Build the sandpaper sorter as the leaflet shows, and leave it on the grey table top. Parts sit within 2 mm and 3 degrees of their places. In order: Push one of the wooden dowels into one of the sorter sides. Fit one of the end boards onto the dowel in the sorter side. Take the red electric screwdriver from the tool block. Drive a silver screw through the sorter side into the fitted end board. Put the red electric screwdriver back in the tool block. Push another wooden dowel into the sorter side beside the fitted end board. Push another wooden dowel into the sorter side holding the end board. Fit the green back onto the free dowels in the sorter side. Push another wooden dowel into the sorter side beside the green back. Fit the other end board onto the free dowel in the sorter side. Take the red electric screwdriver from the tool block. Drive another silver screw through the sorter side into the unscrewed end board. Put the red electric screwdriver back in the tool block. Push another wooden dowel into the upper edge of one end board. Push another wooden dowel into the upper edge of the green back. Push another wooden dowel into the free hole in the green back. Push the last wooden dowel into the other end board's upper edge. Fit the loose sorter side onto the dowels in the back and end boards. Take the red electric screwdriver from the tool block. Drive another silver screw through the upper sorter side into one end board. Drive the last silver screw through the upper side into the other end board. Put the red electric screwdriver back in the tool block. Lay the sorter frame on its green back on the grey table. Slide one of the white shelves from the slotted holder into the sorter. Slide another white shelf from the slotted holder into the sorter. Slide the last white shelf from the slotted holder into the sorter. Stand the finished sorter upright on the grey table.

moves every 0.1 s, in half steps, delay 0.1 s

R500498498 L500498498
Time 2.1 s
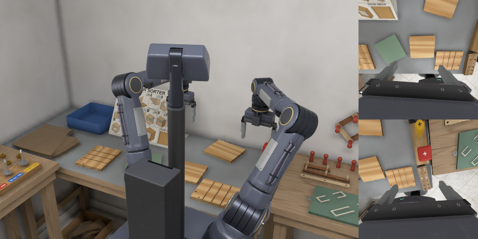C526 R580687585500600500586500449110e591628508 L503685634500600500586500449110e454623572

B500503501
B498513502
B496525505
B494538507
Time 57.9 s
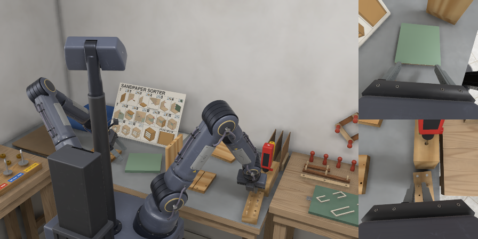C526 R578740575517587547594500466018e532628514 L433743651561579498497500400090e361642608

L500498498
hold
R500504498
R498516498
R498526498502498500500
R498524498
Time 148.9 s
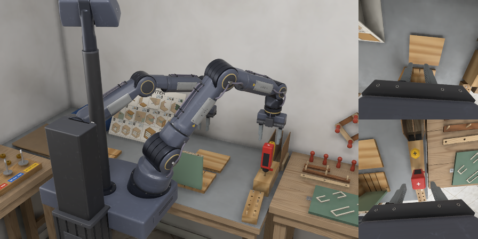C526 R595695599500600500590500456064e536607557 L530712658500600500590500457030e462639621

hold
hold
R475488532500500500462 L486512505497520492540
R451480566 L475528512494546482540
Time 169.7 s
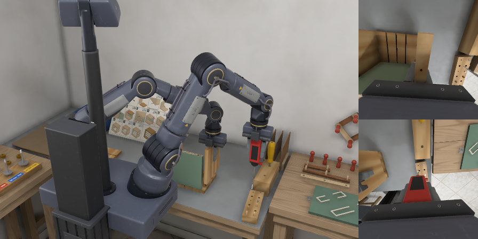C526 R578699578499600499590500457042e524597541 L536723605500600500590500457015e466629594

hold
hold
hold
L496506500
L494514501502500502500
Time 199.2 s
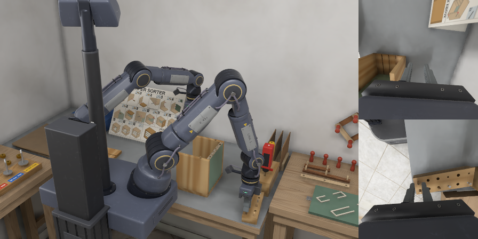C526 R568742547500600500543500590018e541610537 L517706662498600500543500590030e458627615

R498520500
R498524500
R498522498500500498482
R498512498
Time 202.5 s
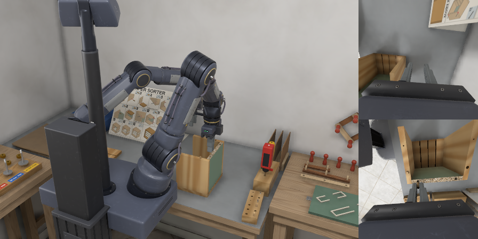C526 R533704591500600500543500590006e516594534 L517706662498600500543500590030e458627615

R498512500
hold
hold
R498510498
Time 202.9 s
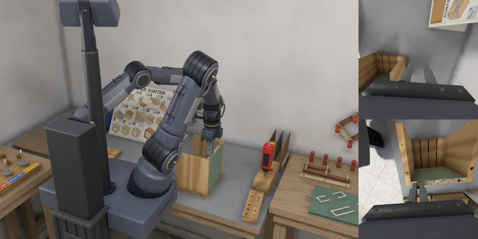C526 R534706592500600500543500590006e517595536 L517706662498600500543500590030e458627615

R498518496
R498516496
R498510496
R498504496
R498500496500500500512
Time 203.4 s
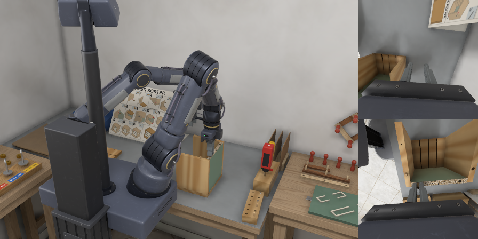C526 R534707591500600500543500590006e518595536 L517706662498600500543500590030e458627615

hold
hold
hold
R498494500
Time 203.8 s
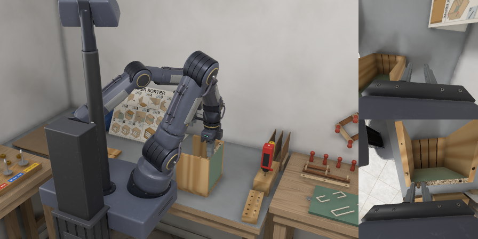C526 R534707591500600500543500590018e518595536 L517706662498600500543500590030e458627615

R498482500
R498470504
R503476512500500500500
R506494520
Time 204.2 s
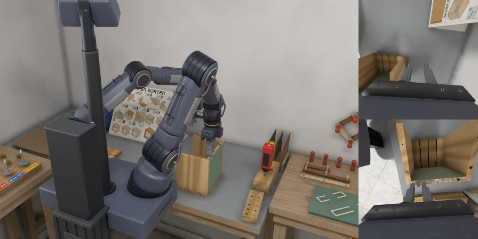C526 R534703592500600500543500590018e516594534 L517706662498600500543500590030e458627615

R503514516
R501528506
R498534498
R498544498
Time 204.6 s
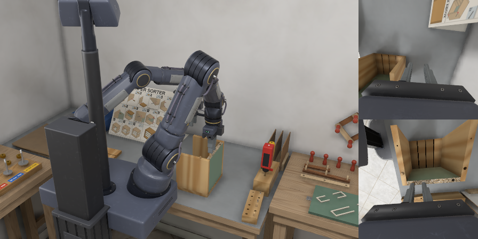C526 R535705595500600500543500590018e519595538 L517706662499600500543500590030e458627615

R498540498
hold
hold
R498532498
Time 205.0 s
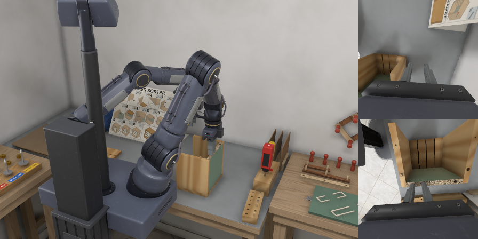C526 R535707595500600499543501590019e520596539 L517706662499600500543500590030e458627615

hold
R498534498
R498534498
R498534498
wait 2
R498514498
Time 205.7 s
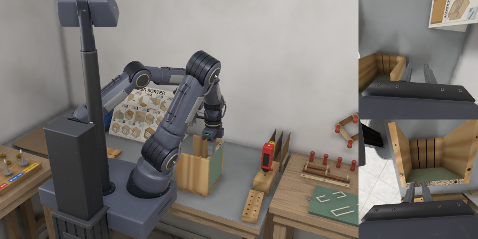C526 R535707595500600499543501590019e520596540 L517706662499600500543500590030e458627615

R502494496
R515478485
R531470469
R554494451
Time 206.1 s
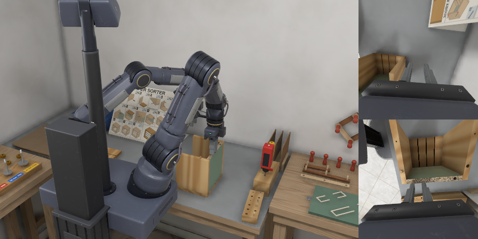C526 R540703590500600500543500590018e517595535 L517706662498600500543500590030e458627615

R573528438
R582550431
R579556433
R578560431
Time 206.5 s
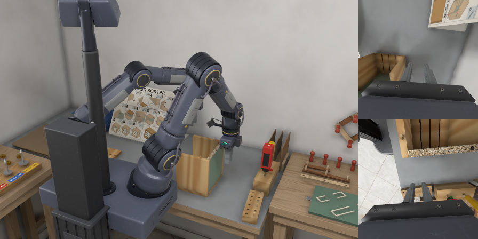C526 R556713578499600500543500590018e522597536 L517706662498600500543500590030e458627615

R577562435
R575564437
R571568438
R562570445
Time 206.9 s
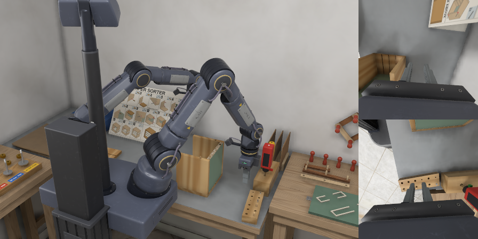C526 R572727564499600500543500590018e534604540 L517706662499600500543500590030e458627615

R549572458
R528560476
R509546491
R500524498
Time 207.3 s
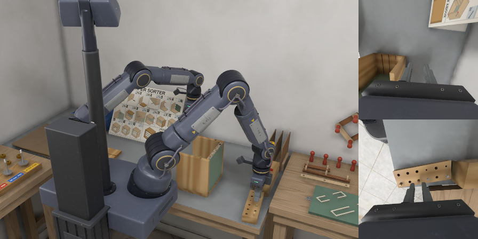C526 R580740558500600500543500590018e545613541 L517706662498600500543500590030e458627615

hold
hold
hold
R496510502
R496522504
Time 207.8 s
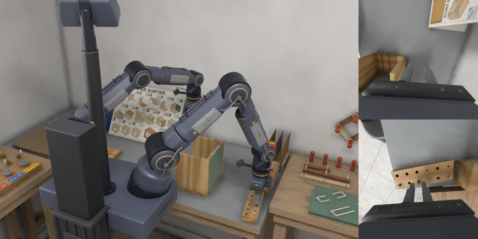C526 R580742558500600500543500590018e546614542 L517706662498600500543500590030e458627615

R498526504
R498520500500500500482
R496512498
hold
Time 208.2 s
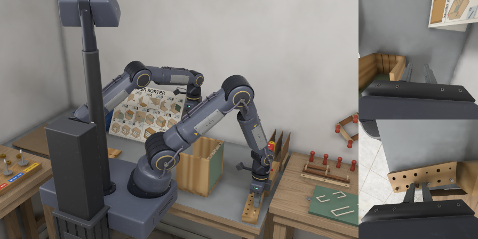C526 R580747559500600500543500590018e549618543 L517706662498600500543500590030e458627615

hold
hold
hold
R498494498
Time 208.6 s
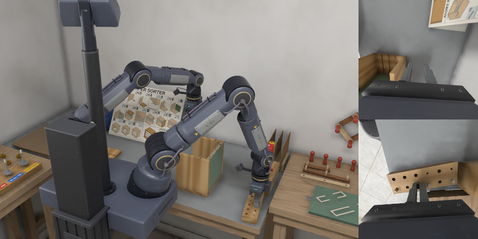C526 R580747559500600500543500590006e549618543 L517706662498600500543500590030e458627615

R498472500
R496448504
R484428523
R472418547
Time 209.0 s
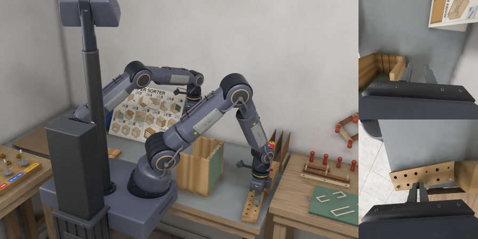C526 R579740559500600500543500590006e543611542 L517706662498600500543500590030e458627615

R460418570
R451418584
R446420591
R446424593
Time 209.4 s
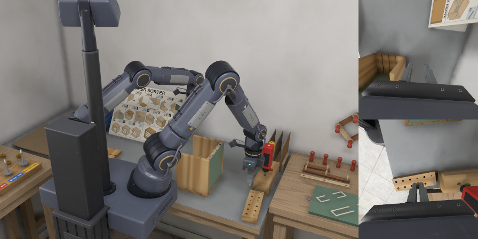C526 R569720578500600500543500590006e531602543 L517706662498600500543500590030e458627615

R446428595
R444428595
R442430597
R444434597
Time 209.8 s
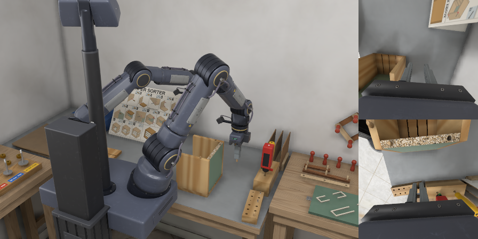C526 R559706596500600500543500590006e525598545 L517706662498600500543500590030e458627615

R442444599
R446460593
R461496564
R482526528
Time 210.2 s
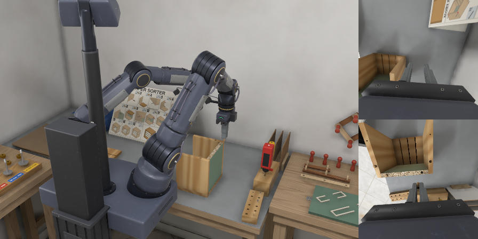C526 R548696617500600500543500590006e525599553 L517706662498600500543500590030e458627615

R495524506
hold
hold
hold
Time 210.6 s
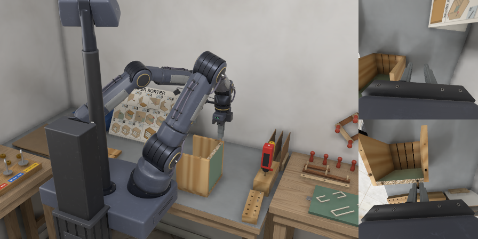C526 R547700618500600500543500590006e526600555 L517706662498600500543500590030e458627615

R496510498
R496522496500500498500
R496524496
R496520498
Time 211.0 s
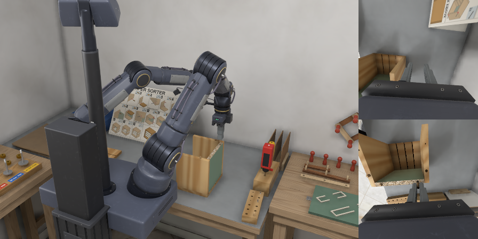C526 R546704618500600500543500590006e527601556 L517706662498600500543500590030e458627615

R496512498
R498504498
hold
hold
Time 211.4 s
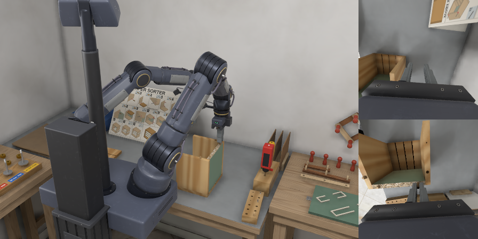C526 R546706618500600500543500590006e527601557 L517706662498600500543500590030e458627615

R498512498
R498520498
R498518498
hold
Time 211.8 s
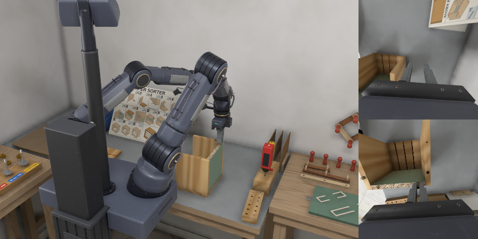C526 R546707618500600500543499590006e527602558 L517706662499600500543500590030e458627615

R498506496
R498500496500500500512
R498498496
hold
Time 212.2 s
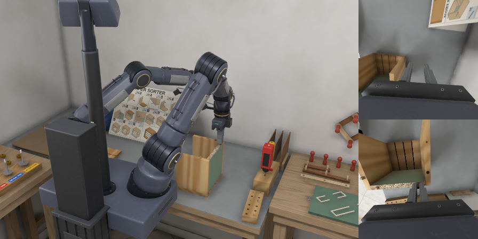C526 R546707618500600500543500590013e527602557 L517706662498600500543500590030e458627615

hold
R496494500
R496482500
R496470496
